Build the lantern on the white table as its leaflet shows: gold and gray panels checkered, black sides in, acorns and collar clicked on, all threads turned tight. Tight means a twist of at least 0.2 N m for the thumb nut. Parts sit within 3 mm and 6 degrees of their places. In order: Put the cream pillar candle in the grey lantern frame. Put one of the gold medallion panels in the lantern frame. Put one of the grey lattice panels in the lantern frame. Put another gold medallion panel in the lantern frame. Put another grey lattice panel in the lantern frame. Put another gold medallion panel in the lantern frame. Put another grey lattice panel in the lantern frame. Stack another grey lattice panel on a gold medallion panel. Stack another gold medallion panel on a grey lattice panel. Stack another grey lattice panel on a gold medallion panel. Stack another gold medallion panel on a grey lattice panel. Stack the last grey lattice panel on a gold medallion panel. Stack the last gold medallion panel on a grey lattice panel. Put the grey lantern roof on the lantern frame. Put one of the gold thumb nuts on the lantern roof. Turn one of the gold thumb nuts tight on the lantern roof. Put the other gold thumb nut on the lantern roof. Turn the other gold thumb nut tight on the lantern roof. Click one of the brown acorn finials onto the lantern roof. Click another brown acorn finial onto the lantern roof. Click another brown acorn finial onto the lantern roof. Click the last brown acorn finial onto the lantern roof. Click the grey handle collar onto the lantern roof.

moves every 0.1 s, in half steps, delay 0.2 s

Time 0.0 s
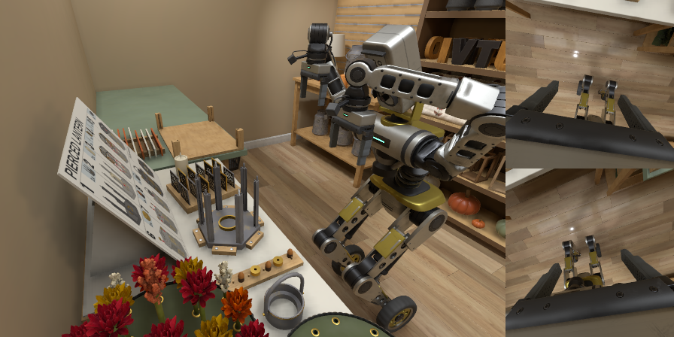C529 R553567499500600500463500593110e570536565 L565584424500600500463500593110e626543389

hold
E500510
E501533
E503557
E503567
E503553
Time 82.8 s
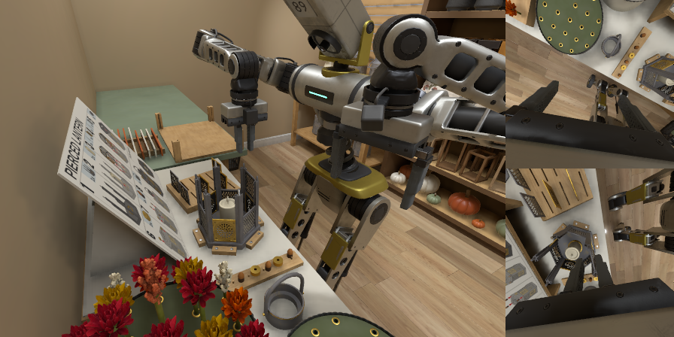C529 R493578424500600499588500547022e464521488 L547562347500600500433500574110e613535338

R446528614501490498500
R449550609501492498500
R451564601502492501500
R455576594502492501500
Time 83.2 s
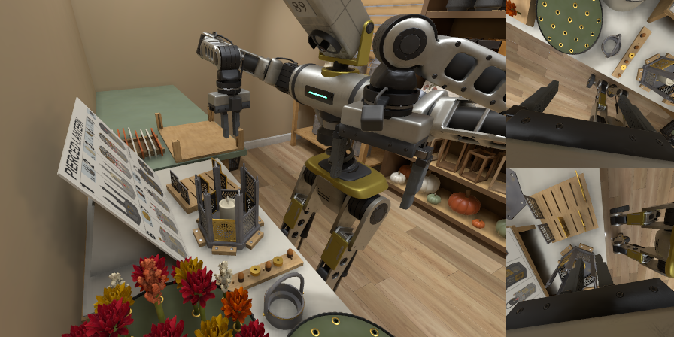C529 R481582450500600499585500553022e463527521 L547562347500600500433500574110e613535338

R458582589502492501500e532552595
R461584583502494501500e537546582
R467580573500494500500
R477572549
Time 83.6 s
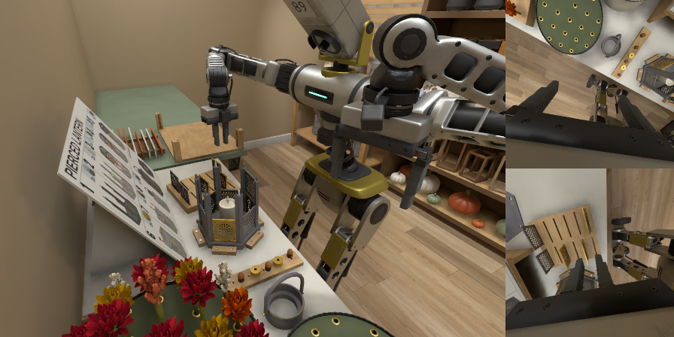C529 R472597468500600500582500557022e467536537 L547562347500600500433500574110e613535338

R488560525502498501500
R495536509
R498516504
R500506500
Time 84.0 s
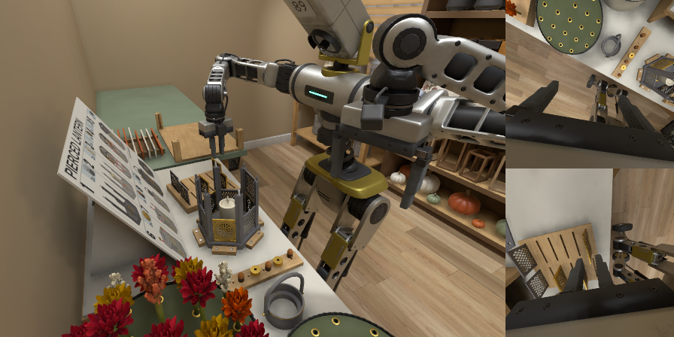C529 R468611477500600500580500560022e472544548 L547562347500600500433500574110e613535338

R500502500
hold
hold
hold
hold
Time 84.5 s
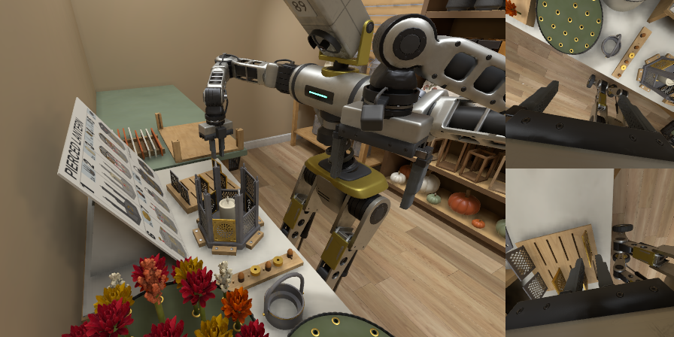C529 R468612477500600500580500559022e472544548 L547562347500600500433500574110e613535338

hold
R501516498
R501530498498500499500
R501530498
R500520500
R500510500
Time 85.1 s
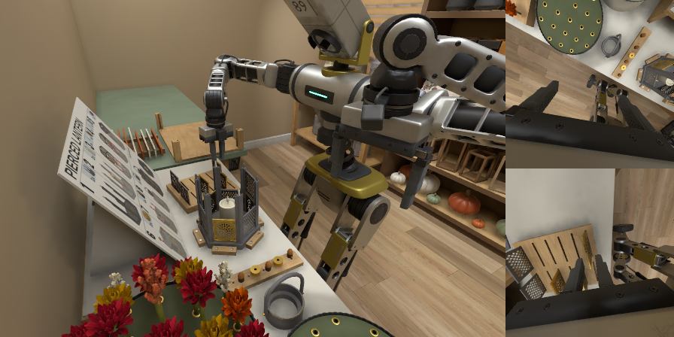C529 R468616477500600500580500559022e472546547 L547562347500600500433500574110e613535338

R500502500500500500478
R500500500
R500502500
hold
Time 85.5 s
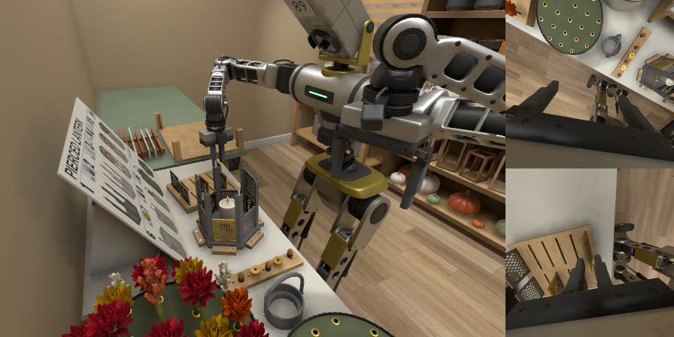C529 R468618477500600500580500559002e472546547 L547562347500600500433500574110e613535338

hold
R500472500
R500440500
R500406500e509468505
R501384494500502500500
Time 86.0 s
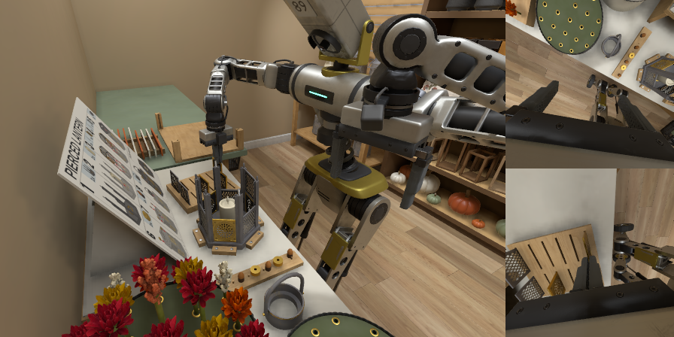C529 R468616477500600500580500559002e472546547 L547562347500600500433500574110e613535338

R509376475500510500500
R517382452501520498500
R524396427499532497500
R531412407499540497500e465430410
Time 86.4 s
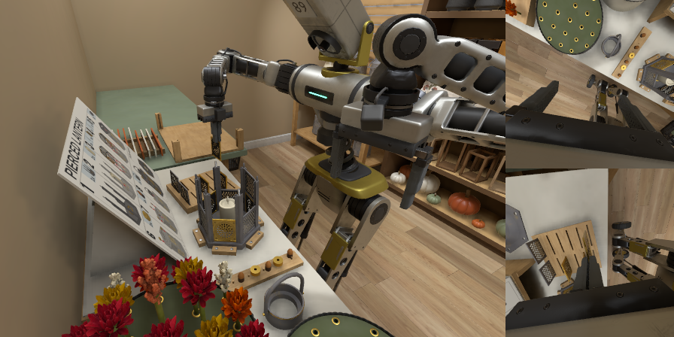C529 R468593475500600499582501557002e473538547 L547562347500600500433500574110e613535338

R537426395498544499500e471428395
R539438387496548500500e481434389
R540448383494550499500e492440386
R541456381496552500500e503444383
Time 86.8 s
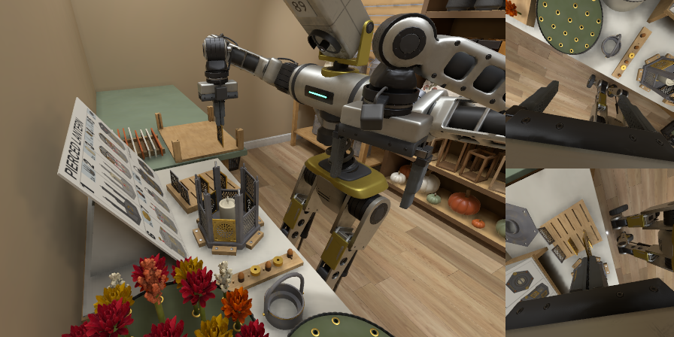C529 R475573456501600499595500532002e466524528 L547562347500600499433500574110e613535338

R542468377496554500500e514450380
R542478375496554500500e525458379
R541488372495554502500
R540498374495554502500
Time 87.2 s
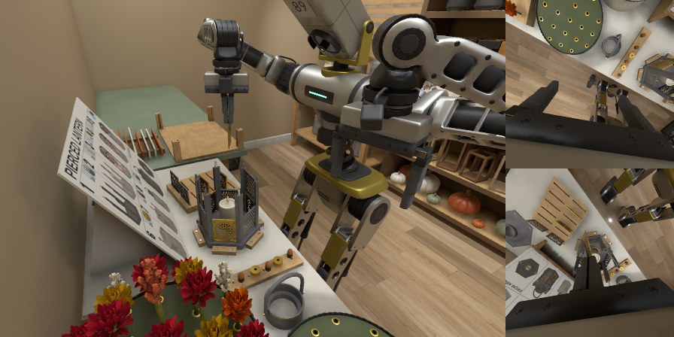C529 R484564431500600496600500494002e466512503 L547562347500600499433500574110e613535338

R539518384495552502500
R532538401495544502500
R518554439496526503500
R505560475497512501500
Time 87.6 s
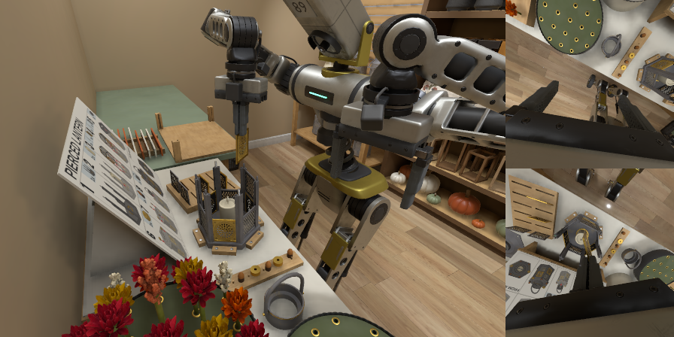C529 R495565402497600494588500453002e477508472 L547562347500600500433500574110e613535338

R498544495
R498520499
R500506500
hold
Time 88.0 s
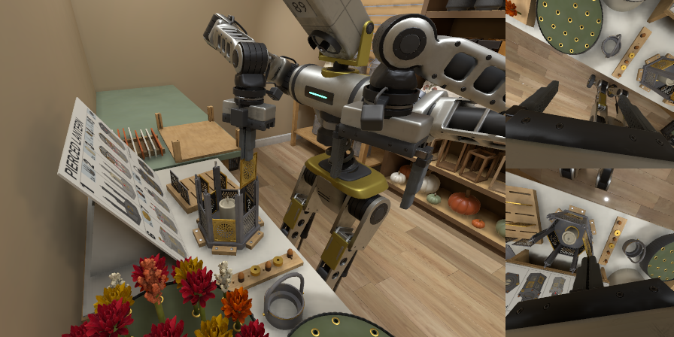C529 R496574396496600493584500445002e477511469 L547562347500600500433500574110e613535338

hold
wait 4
R500502500
R501506503
R501510503502500501500
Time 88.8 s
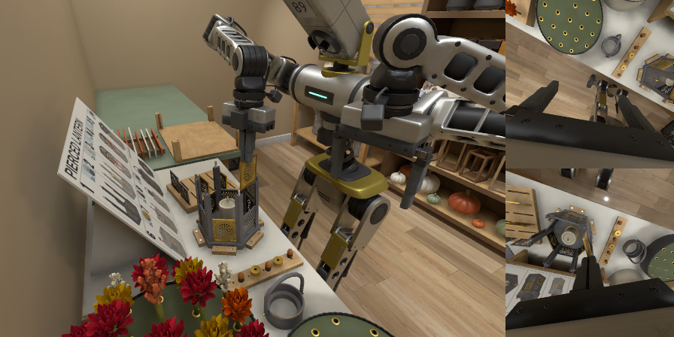C529 R496575396496600493584500445002e477511469 L547562347500600500433500574110e613535338

R503510504
R503510504503500499500
R500510500504500497500
R498510499505500496500
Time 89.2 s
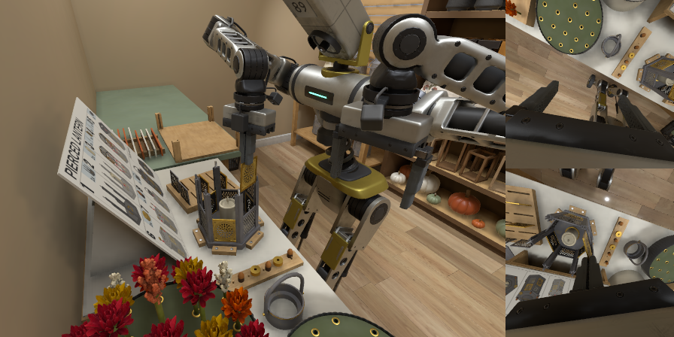C529 R497577397495600493584500445002e477512468 L547562347500600500433500574110e613535338

R498510499506500497500
R498510499506500497500
R499508497505498496500
hold
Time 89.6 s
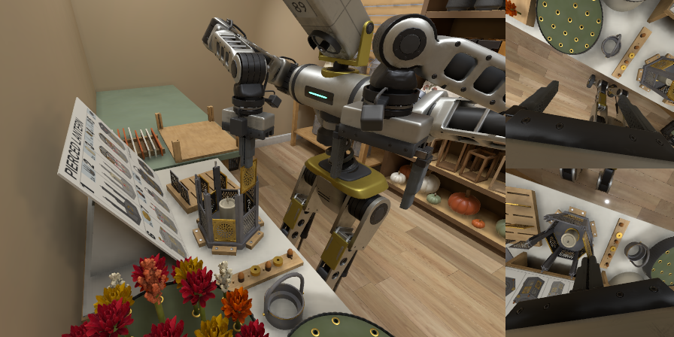C529 R496579396497600496584500445002e477514466 L547562347500600500433500574110e613535338

R502500501
hold
hold
R500520500503502499500
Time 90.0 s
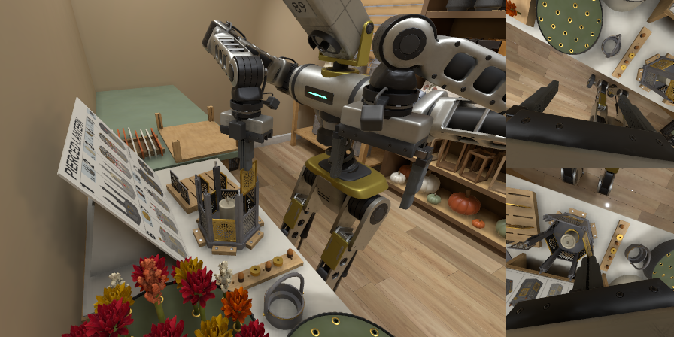C529 R496580396499600498584500446002e477515466 L547562347500600500433500574110e613535338

R498550499506502497500
R498568499
R500572500e494528485
R500554500
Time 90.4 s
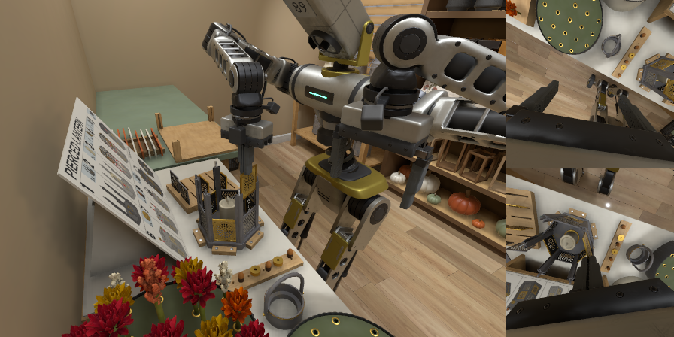C529 R496584396499600499584500445002e476517464 L547562347500600500433500574110e613535338

R500530500
R500512500
hold
hold
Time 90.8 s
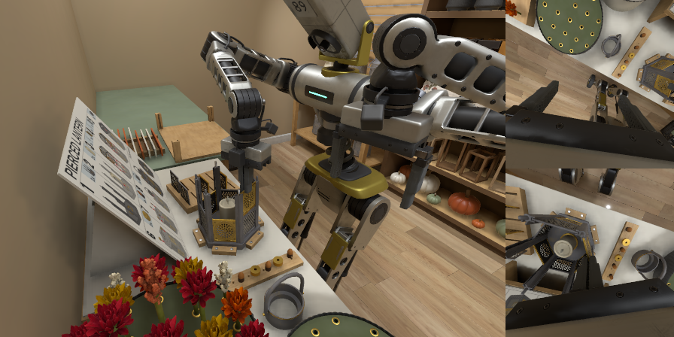C529 R496596396500600500584500445002e475522462 L547562347500600500433500574110e613535338

R500500500500498500520
R500494500
R500470500
R496440503
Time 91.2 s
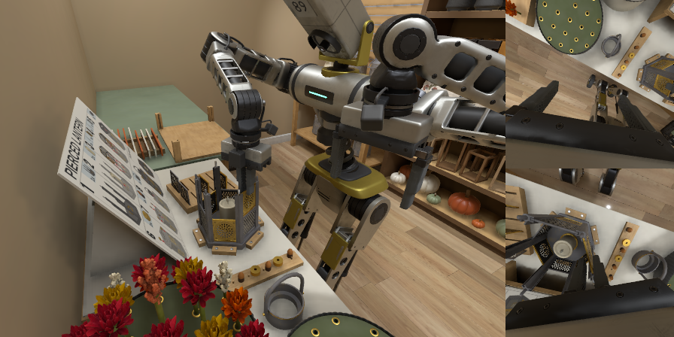C529 R496596396500600500584500446022e475522462 L547562347500600500433500574110e613535338

R482412515500492500500
R467400532501480498500
R439420558501466498500
R416454577500452500500
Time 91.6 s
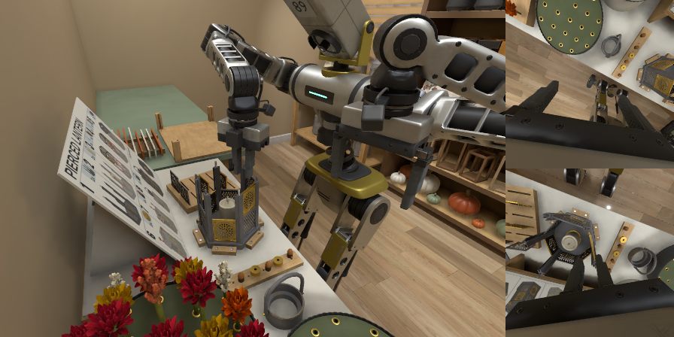C529 R492579399500600500588500452022e475515468 L547562347500600500433500574110e613535338

R403486588500446500500
R402508590502444501500
R403530588502446501500e469530590
R407544586502446501500e475536587
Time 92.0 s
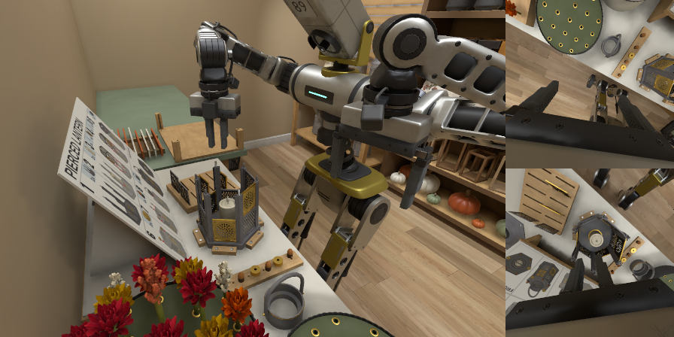C529 R472574416500600500599500488022e466517488 L547562347500600500433500574110e613535338

R412558582500448500500e479544580
R415570579500450500500
R417578575502454501500
R422582571502456501500
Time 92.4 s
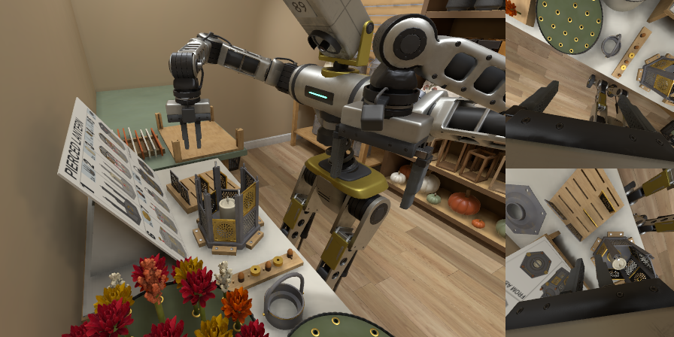C529 R455584432500600499598500521022e461523502 L547562347500600500433500574110e613535338

R427580567500458500500
R434578562500462500500
R454572543500472500500
R476562523502484501500
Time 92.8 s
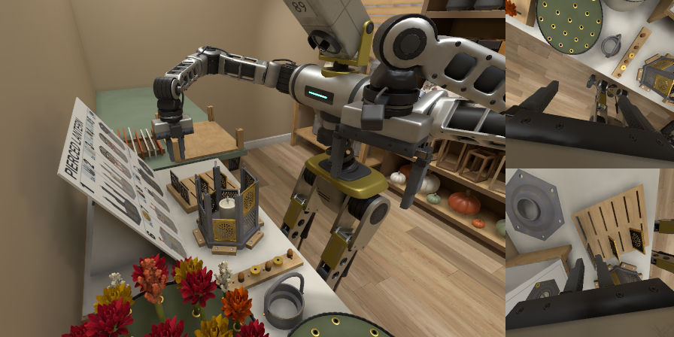C529 R439601447500600500586500551022e459535514 L547562347500600500433500574110e613535338

R491540509
R497518501
hold
R500500500
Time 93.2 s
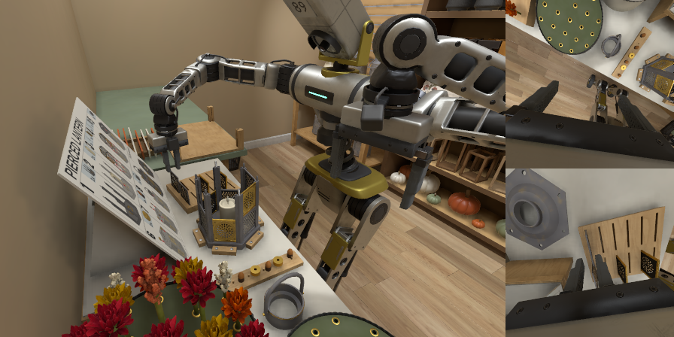C529 R434612452500600501580500560022e459541517 L547562347500600500433500574110e613535338

hold
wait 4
R500514500497500501500e500498500
R500528500
R500530500
